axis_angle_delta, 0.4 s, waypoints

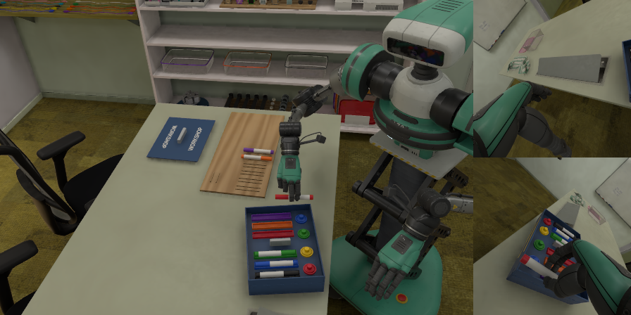R 431 -151 123, 7 7 -100, 69 72 10, 11, tips 15 34 124, 24 60 125, 6 61 125, -10 42 56, -22 41 51. L 552 294 246, 1 0 -100, -100 0 -1, 96, tips 15 12 123, 21 -106 124, 4 -106 125, -13 -107 122, -28 -104 102. Base. Camera 1216 642 1196, -45 -63 -63, -78 62 -6

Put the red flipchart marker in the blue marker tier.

right position: 9.7 2.8 -0.4; rotation: 0.48 -0.49 0.73 6.5; gripper: 0.0; thumb: 0.2 1.4 -0.5; index: -0.1 -0.7 -0.2; middle: 0.0 -0.7 -0.3; ring: 0.0 0.1 -0.1; little: 0.1 -0.1 0.1
left position: 0.0 0.0 0.0
base: 0.0 0.0 0.0
